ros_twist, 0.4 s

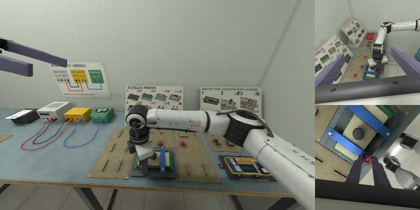R 435 12 61, 0 0 -100, -95 -32 0, 26. L 463 217 471, 12 -92 -38, -99 -14 3, 128. Base. Camera 160 -12 507, 87 -12 -48, -13 -99 0

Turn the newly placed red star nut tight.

right_twist: {linear: {x: 0.000, y: 0.000, z: -0.001}, angular: {x: 0.00, y: 0.00, z: -0.51}}
right_gripper: {position: 0.041}
left_twist: {linear: {x: 0.000, y: 0.000, z: 0.000}, angular: {x: 0.00, y: 0.00, z: 0.00}}
left_gripper: {position: 0.128}
cmd_vel: {linear: {x: 0.000, y: 0.000}, angular: {z: 0.000}}
